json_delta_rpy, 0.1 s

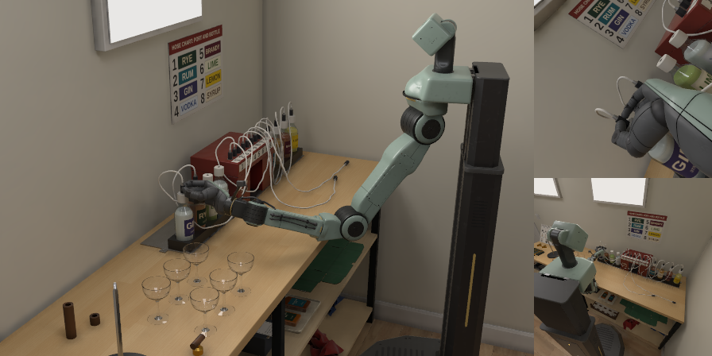R 846 235 211, 91 39 14, 39 -92 1, 1, tips 26 42 130, 24 69 131, 8 54 76, -14 52 68. Base. Camera 155 2368 1125, 17 -91 -37, -98 -19 0

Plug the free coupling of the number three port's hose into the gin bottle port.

{"arm": {"position": {"x": 0.0, "y": -0.4, "z": 1.2}, "grip": 0.00, "thumb": {"thumb_x": 0.1, "thumb_y": -9.5, "thumb_z": 6.6}, "index": {"index_x": -2.2, "index_y": 8.5, "index_z": 6.1}}}
